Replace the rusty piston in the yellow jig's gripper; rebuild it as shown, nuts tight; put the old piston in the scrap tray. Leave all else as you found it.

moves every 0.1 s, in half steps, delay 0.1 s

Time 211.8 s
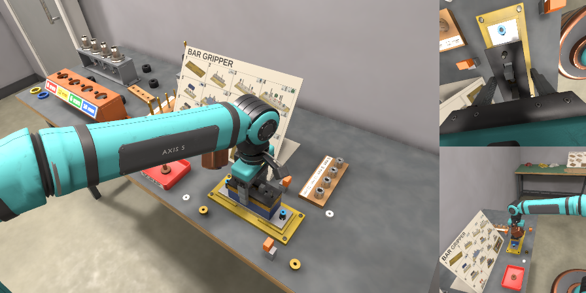C543 R508649366500600500438500422072

R501436497
R510418497500502500500
R537416492500510500500
R571424486500516500460
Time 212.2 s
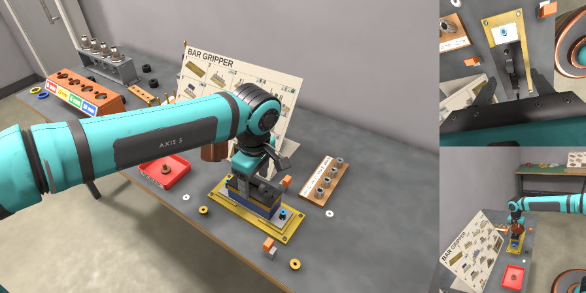C543 R509641366500600500437500422072

R604450480500522500500
R626476476500526500500
R634500474500528500500
R635518473499528498500
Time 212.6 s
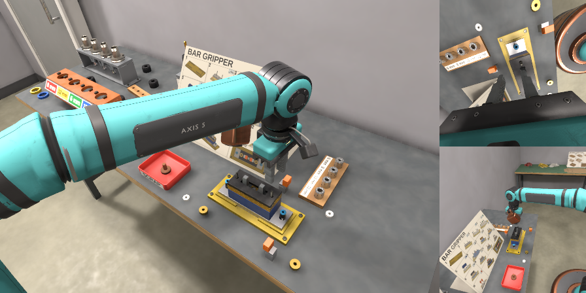C543 R524631363500600500429500429032

R627540475499528498500
R617562477499526498500
R594588481499520498500
R571604486499514498500
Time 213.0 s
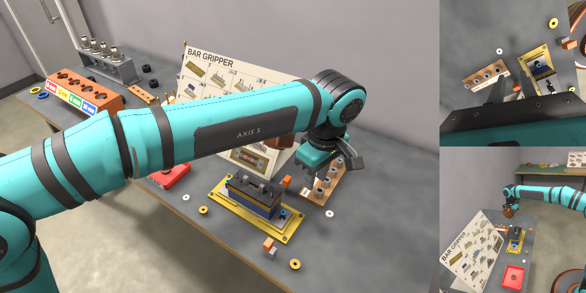C543 R546637360499600500419500442032

R543604491501510497500
R525592495
R510566497
R502544499
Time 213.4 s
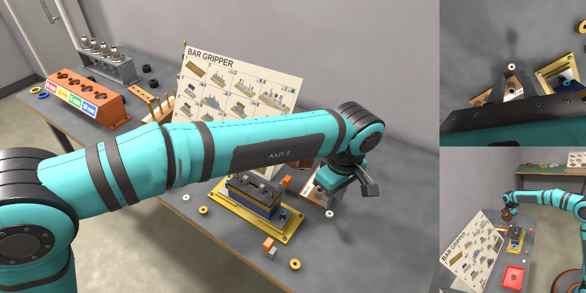C543 R556654358500600500415500448032

R499522498
R497510499500500500500
hold
R497498499
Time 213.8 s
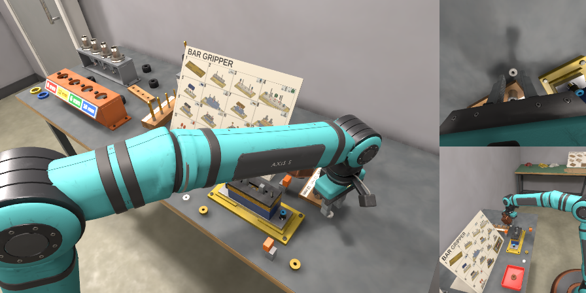C543 R556660358500600500415500448032

hold
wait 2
R497508499
R497520499
R499526498
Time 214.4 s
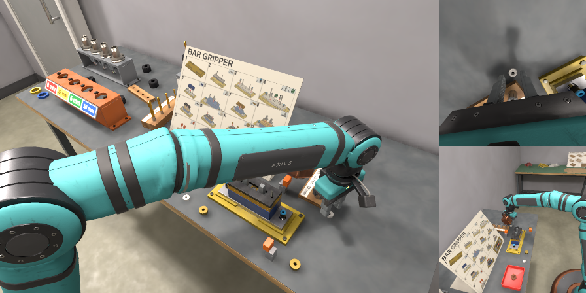C543 R556661358500600500415500448032

R499522498
R499514498
hold
hold
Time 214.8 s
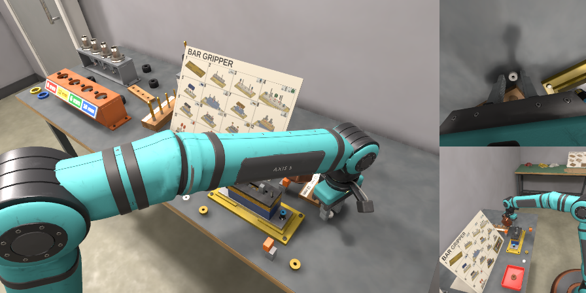C543 R556665358500600500415500448032

hold
R497496499500500500468
hold
hold
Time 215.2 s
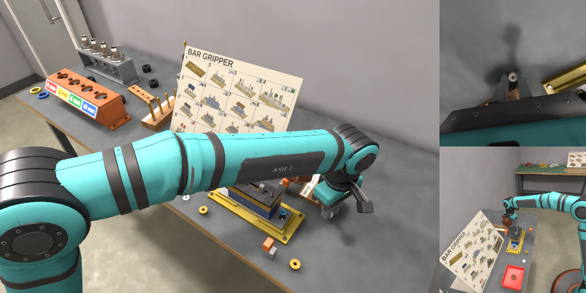C543 R556665358500600500415500448017

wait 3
R497480499
R496460498
R490424499
R481396500
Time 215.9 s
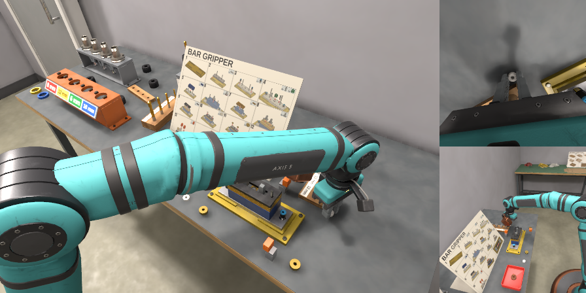C543 R556663358500600500415500448017

R463380501
R443378499
R418392500
R398410500
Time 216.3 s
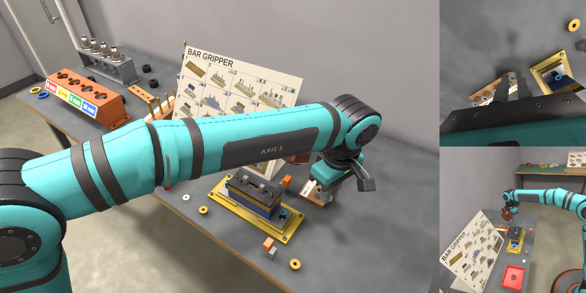C543 R551645358500600500415500448017

R382434501
R376454499
R385474499
R402488500
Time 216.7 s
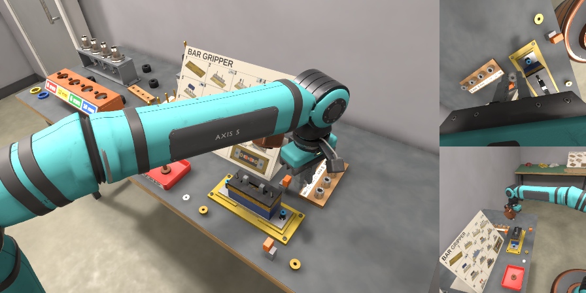C543 R533633358501600500415501448017

R428496501
R452496501
R472496500
hold
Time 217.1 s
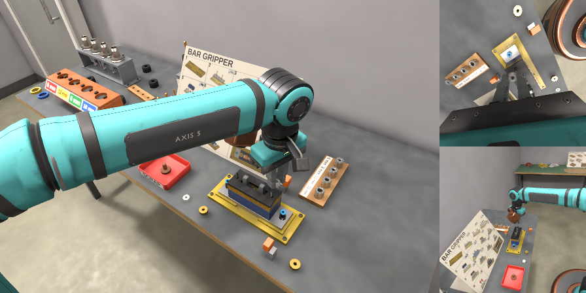C543 R520632358500600500414500448017

hold
hold
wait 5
R499508498
R498520497
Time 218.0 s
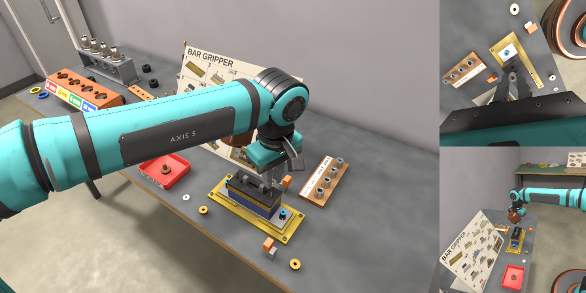C543 R518631358500600500415500448017

R498530497
R496530498
R497526499
R497522499
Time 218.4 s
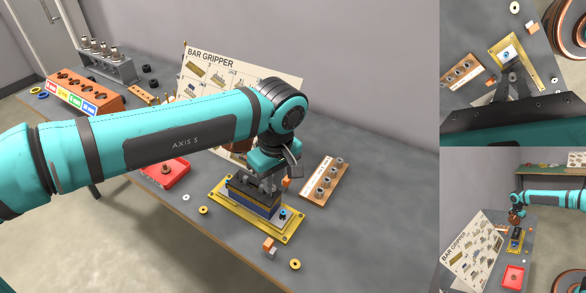C543 R518636358500600500414500448017

R497522499
R497524499
R497524499
R497520499
